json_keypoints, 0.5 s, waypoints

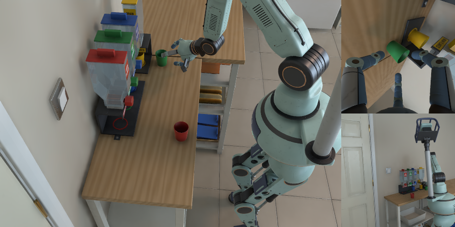R 439 -314 900, 68 -39 -62, 54 -31 78, 68, tips 0 -42 146, 37 21 146, -36 21 147. Base. Camera 317 843 1878, 7 -64 -76, -99 -10 -1
{"arm": {"points": [357.7, -267.4, 974.7, 415.4, -300.6, 865.6, 463.0, -327.8, 934.6], "thumb": [0.0, -42.0, 146.4], "index": [36.7, 21.2, 146.1], "middle": [-36.2, 21.2, 146.5]}, "base": [0.0, 0.0, 0.000]}

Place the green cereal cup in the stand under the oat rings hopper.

{"arm": {"points": [390.7, -288.6, 939.8, 449.0, -322.3, 831.1, 496.1, -349.5, 900.8], "thumb": [0.0, -42.2, 146.4], "index": [36.5, 21.4, 145.9], "middle": [-36.1, 21.2, 146.6]}, "base": [-0.1, 0.1, 0.000]}
